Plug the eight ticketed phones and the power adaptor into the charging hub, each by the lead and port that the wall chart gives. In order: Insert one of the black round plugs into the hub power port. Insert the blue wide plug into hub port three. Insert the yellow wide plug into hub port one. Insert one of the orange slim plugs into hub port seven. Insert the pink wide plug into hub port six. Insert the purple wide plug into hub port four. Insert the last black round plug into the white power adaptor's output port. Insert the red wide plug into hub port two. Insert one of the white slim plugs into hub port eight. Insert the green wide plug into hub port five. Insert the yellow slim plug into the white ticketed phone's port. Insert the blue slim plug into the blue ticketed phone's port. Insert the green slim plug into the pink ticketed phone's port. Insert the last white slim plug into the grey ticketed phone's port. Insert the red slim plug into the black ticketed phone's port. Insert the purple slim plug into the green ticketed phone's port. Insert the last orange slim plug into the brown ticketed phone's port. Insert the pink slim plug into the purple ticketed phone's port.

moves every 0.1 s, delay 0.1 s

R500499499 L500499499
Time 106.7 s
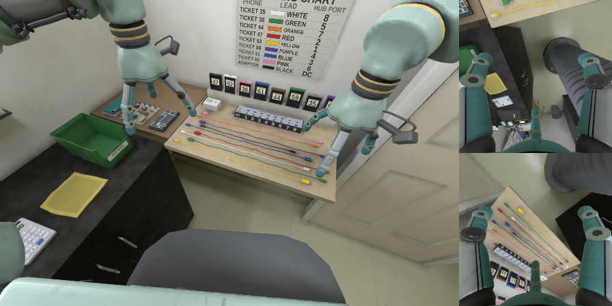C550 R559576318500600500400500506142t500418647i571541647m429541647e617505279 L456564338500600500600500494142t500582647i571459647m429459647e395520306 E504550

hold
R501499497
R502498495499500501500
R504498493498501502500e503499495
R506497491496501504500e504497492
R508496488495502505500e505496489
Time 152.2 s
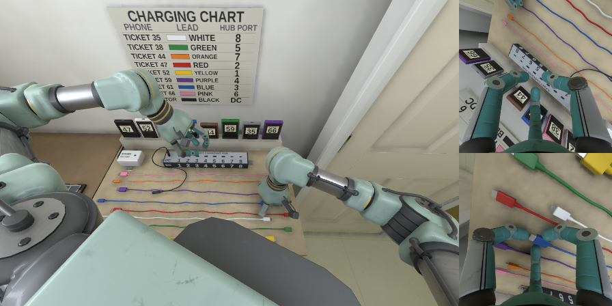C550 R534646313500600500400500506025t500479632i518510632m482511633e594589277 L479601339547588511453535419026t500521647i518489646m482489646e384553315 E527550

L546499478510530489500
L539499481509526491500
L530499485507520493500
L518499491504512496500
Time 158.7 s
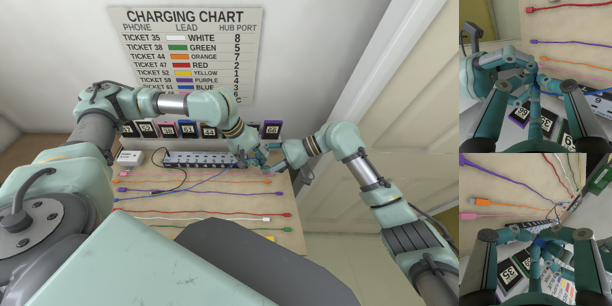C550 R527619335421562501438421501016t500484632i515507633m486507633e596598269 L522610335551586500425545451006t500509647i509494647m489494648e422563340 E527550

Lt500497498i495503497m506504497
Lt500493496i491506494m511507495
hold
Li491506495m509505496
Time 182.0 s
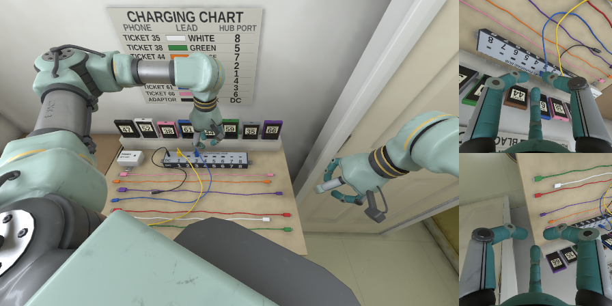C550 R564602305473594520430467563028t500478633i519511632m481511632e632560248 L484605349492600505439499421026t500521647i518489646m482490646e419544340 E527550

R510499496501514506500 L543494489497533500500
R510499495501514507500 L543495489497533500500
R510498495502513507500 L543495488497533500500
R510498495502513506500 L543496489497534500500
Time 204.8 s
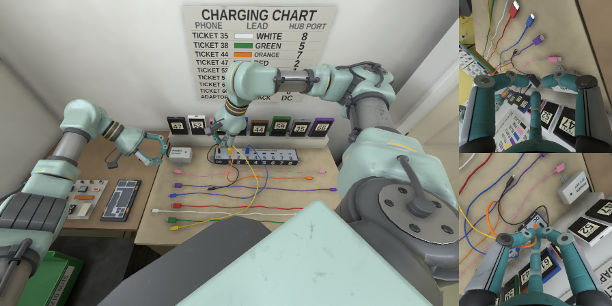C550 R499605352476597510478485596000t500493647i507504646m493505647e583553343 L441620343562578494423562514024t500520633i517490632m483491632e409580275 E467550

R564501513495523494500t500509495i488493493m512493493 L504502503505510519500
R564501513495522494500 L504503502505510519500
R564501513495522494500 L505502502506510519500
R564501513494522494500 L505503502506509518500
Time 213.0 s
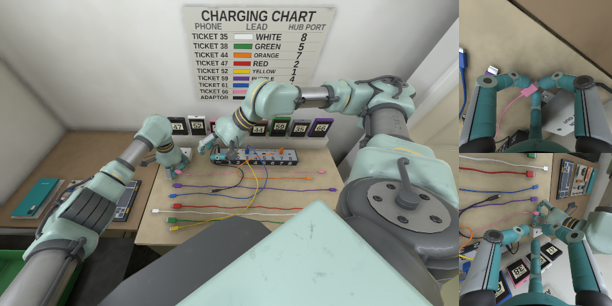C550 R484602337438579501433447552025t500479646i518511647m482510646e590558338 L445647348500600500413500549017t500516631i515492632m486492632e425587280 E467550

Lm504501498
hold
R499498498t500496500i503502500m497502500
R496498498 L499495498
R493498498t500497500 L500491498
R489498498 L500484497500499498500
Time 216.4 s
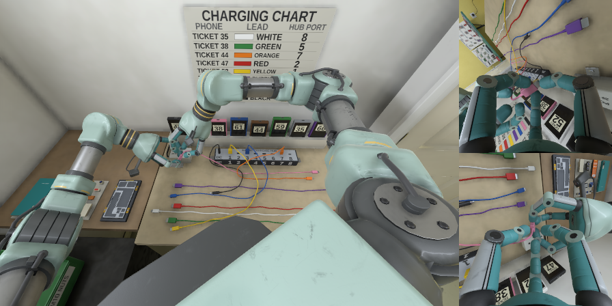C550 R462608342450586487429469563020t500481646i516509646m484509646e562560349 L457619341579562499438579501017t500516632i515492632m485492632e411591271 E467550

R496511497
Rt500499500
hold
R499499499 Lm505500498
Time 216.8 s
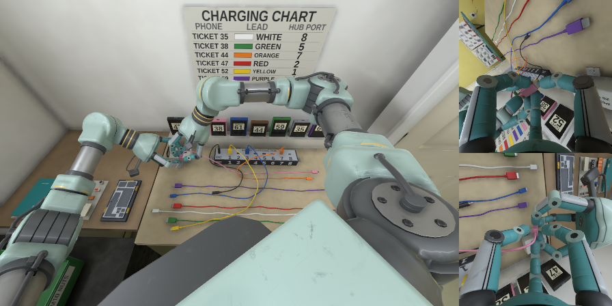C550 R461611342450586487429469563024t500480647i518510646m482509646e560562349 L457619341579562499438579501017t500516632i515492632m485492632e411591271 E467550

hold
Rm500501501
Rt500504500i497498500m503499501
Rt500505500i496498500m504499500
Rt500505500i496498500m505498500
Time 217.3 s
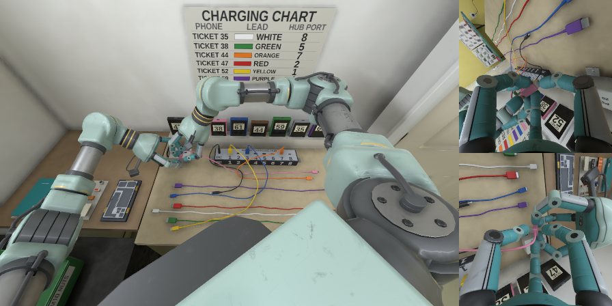C550 R461611342450586487429469563022t500481647i517510647m483509647e560562349 L457619341579562499438579501017t500516632i515492632m485492632e411591271 E467550

Rt500505500i496498500m505498500 Li494500497
Rt500505500i496497500m504498500 Lt500499499i496501498m504502498
Rt500505500i496497500m504498500
Rt500505500i495497500m505497500
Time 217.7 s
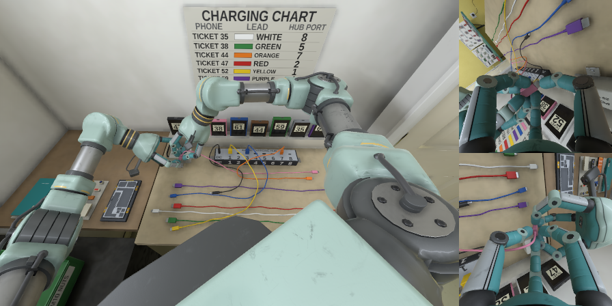C550 R461611342450586487429468563010t500488647i512507647m489506647e560562349 L457619341579562499438579501017t500516632i515492632m485492632e411591271 E467550

Rt500505500i495498500
Rt500500499i495498500m501500500 Lm504501498
Rt500502499i498499499m503498499
Rt500508496i492495495m509494495
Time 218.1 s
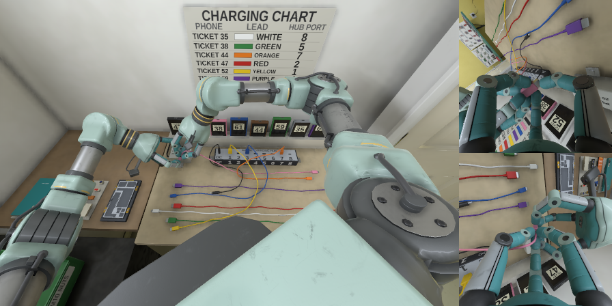C550 R461611342450586487429468563005t500490647i509505648m491506647e560562349 L457619341579562499438579501017t500516632i515492632m485493632e411591271 E467550

Ri491495494m510494494
Rm509495495
Rt500508496i491494494m510494494 Lm504500498
Rt500509496i490494494
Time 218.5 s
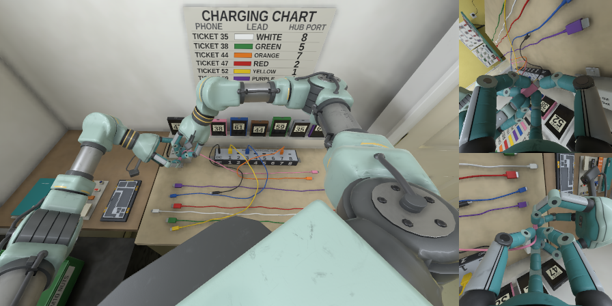C550 R461611342450586487429468563001t500492646i508505647m493505647e560562349 L457619341579562499438579501017t500516632i515492632m485493632e411591271 E467550

Ri489493493m512493493
Rt500510495i488492492m513492492 Li496502498
Rt500510494i487492491
Rt500511494i486491491m515491491 Li497501498m503500498
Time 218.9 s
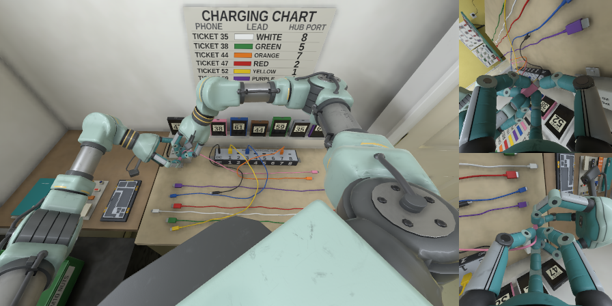C550 R461611342450586487429468563001t500492646i507505647m493505647e560562349 L457619341579562499438579501017t500516632i515492632m486493632e411591271 E467550

Rt500512494i485490490m516491490 Lt500499500i499500500m501500500
Rt500512493i484490489m516490489 Lt500501500i501499500m499500500
Rt500513493 Lt500503500i502499500m497499500
Lt500504500i503498500m496498500
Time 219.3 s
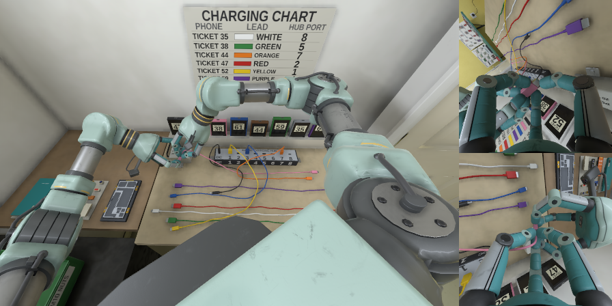C550 R461611342450586487429468563000t500493646i507505647m493504647e560562349 L457619341579562499438579501018t500516632i516492632m485493632e411591271 E467550

Rm517490489 Lt500504500i503498500
hold
hold
Lt500501500m499499500
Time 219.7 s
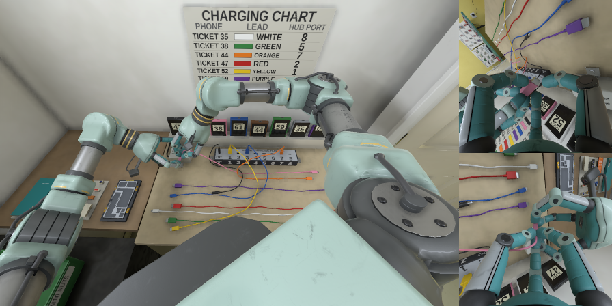C550 R461611342450586487429468563000t500493646i507505647m493504647e560562349 L457619341579562499438579501026t500521632i520490632m482491632e411591271 E467550

L497496498i500499500m499498500
R501498499500501500500 L493494498t500501501
R506497500499504499500 L486493498t500501501
R514496502498509497500 L481495497
R529492505497517494500 L478496496
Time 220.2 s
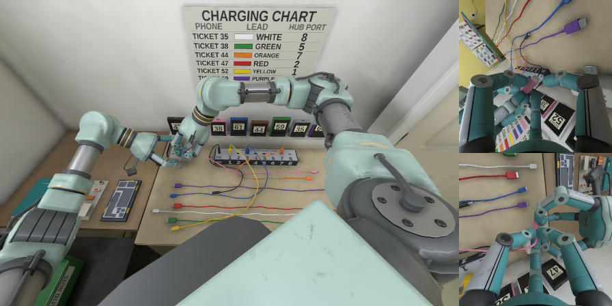C550 R462611342450586488431469565000t500493646i507505647m493504647e562561349 L454618341579562499438579501028t500522632i519489632m481489632e409589271 E467550

R542490508495525491500 L480497496
R551487511494531489500 L487498496500500502500
R553487512493532489500 L494499496500500505500
R554488512493533489500 L499501494500500511500
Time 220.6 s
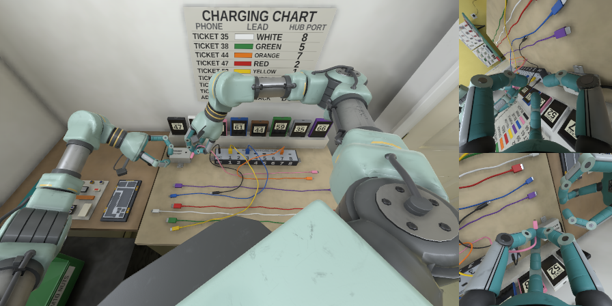C550 R477608346457590496451480585000t500493646i507505647m493504647e574554347 L448618340578563499437578501028t500522633i519489632m481489632e407588270 E467550

R555489513493532489500 L500503492501500517500
R558492514494532489500 L501504491501500521500
R561495515494530489500 L501504491501500522500
R563498515494529489500 L501503491501500522500
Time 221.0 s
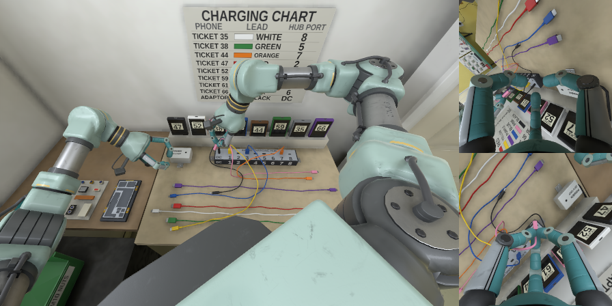C550 R497605352469595503485492599000t500493646i507505647m493504647e587549341 L447620338564577499423564501028t500522633i519489632m481489632e404587269 E467550

R563500515494528490500 L501503491501500522500
R563501515494527490500 L500504491501500522500
R563502515494527490500 L501505490500500521500
R563503516494527490500 L501505490500500521500
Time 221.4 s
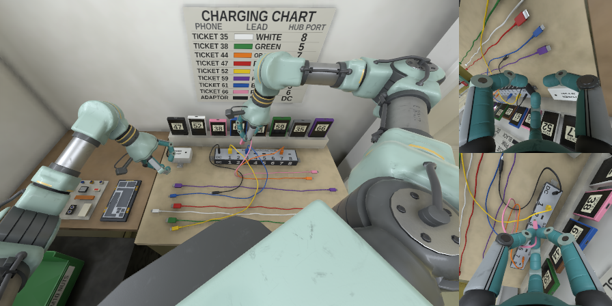C550 R519605358482598504519499598000t500493646i507505647m493504647e598547333 L447622336541591500409541502028t500522633i519489632m481489632e403584270 E467550

R561507515495527490500 L501505491500500521500
R551519513495526490500 L501505491501501522500
R538532509496524491500 L501504491501501521500
R522538504496519493500 L501504492500501518500
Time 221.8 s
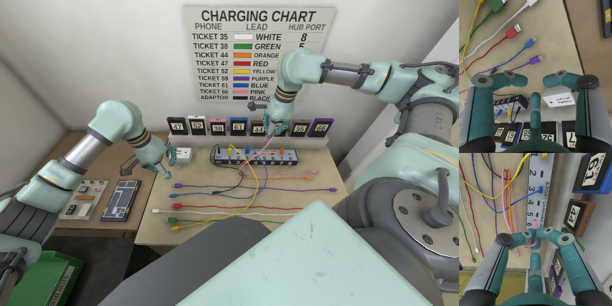C550 R539610363494600501549502587000t500493646i507505647m493504647e605548328 L447624333516599500401516502028t500522633i519489632m481489632e403579273 E467550

R509534501498513495500 L500502494500500514500
R501522499 L500501496500500508500
hold
L499499498500500501500
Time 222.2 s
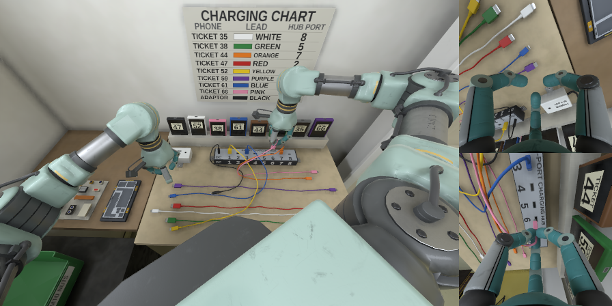C550 R543621364500600499562501579000t500493646i507505647m493504647e603550329 L446626331500600500400500502028t500522633i519489632m481489632e405577274 E467550

L500498498
hold
hold
R500499499500500498500
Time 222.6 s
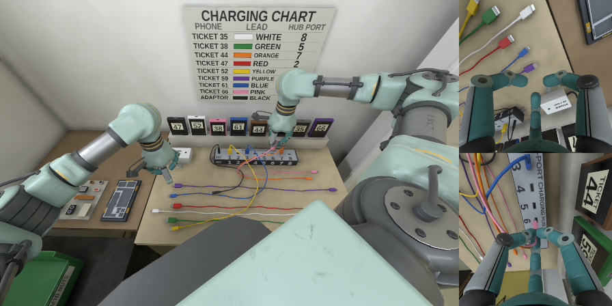C550 R544621364500600499562501579000t500493646i507505647m493504647e603550329 L446626331500600500400500502028t500522633i519489632m481489632e405576275 E467550

R499501499501498496500
R498503498502496492500
R497505498503494489500
R497506497503494488500
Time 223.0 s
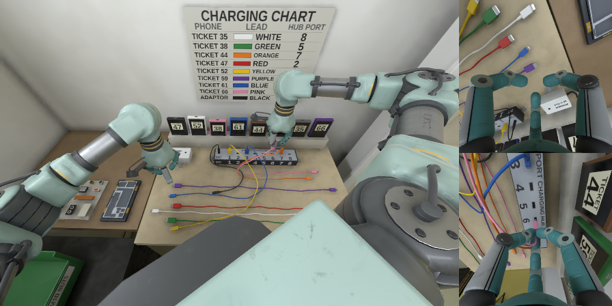C550 R543623364506600500560496580000t500493646i507505647m493504647e600551332 L446626331500600500400500502028t500522633i519489632m481489632e405576275 E467550

R498506498503495489500
R499506498503496492500
R500505498
R500505498
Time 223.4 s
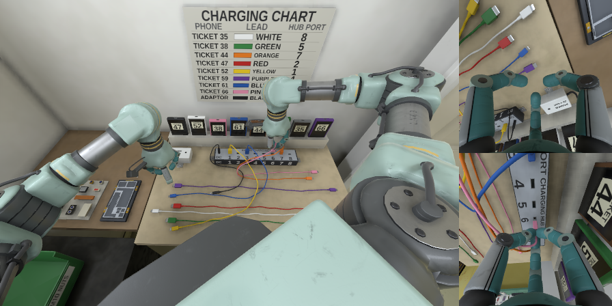C550 R543625364518598505554486583000t500493646i507505647m493504647e596552335 L446626331500600500400500502028t500522633i519489632m481489632e405576275 E467550

R500504498500500500500
R500504499
R499504499
R499505498
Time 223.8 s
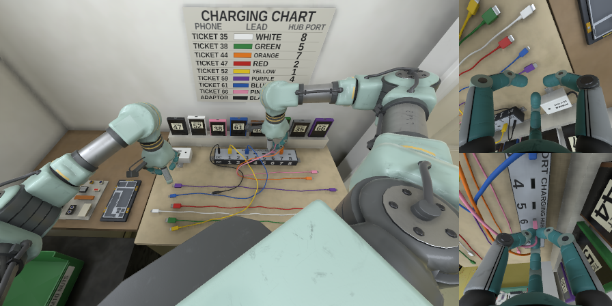C550 R543627364518598505553486583000t500493646i507505647m493504647e596552335 L446626331500600500400500502028t500522633i519489632m481489632e405576275 E467550

R499506498
R500508498
R500509498
R500509498
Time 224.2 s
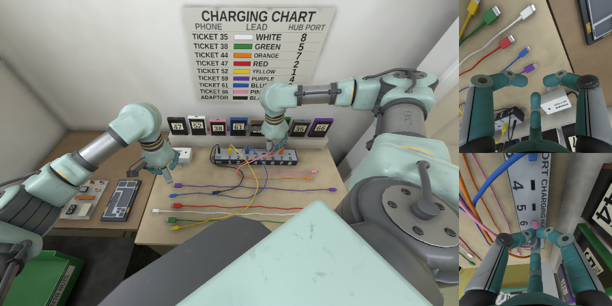C550 R543628365518598505553485583000t500493646i507505647m493504647e596553336 L447626332500600500400500502028t500522633i519489632m481489632e405576275 E467550

hold
hold
R500502498t500512493m516491489e498498502 L500502499t500499500
R500499498t500505496i491494493m509495493 L500506499t500497499i497502499m503501499
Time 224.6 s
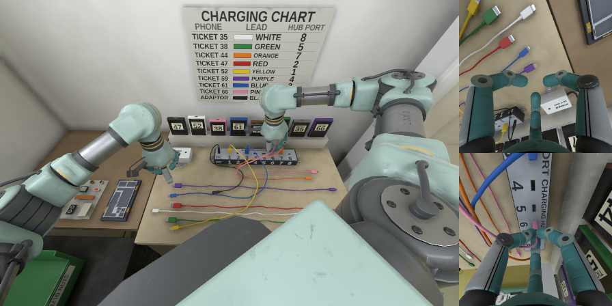C550 R543629365518598505553485583000t500493646i507505647m493504647e595553336 L446626332500600500400500502028t500522633i519489632m481489632e405577276 E467550

Rt500494499i503500498m497501498 L501510499t500499500i499501500m501500500
R500497498t500487501i510504500m490506500 L501511498t500498499i498501499m502501499e506513498
R500491498t500486502i511505501m488507501 L501512498t500501501i500500501m500500501
R500482497t500489502 L501513497
